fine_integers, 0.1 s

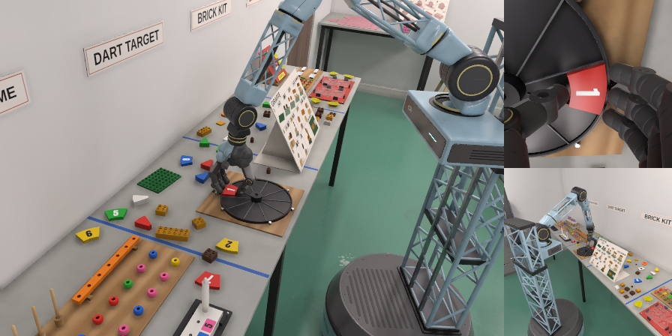R 741 27 32, 6 -2 -100, 93 -36 6, 44, tips 0 -34 175, 30 31 178, 0 33 178, -30 30 177. Base. Camera 706 1174 826, -2 -85 -53, -100 -1 6
74122,2708,3152,25476,17542,640,4353,0,-3393,17527,3034,3068,17763,0,3290,17819,-3034,3012,17741,0,0,0

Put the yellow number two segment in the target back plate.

74125,2708,3159,25477,17543,643,4971,0,-3691,17525,3034,3414,17761,0,3560,17818,-3034,3474,17741,1,0,1
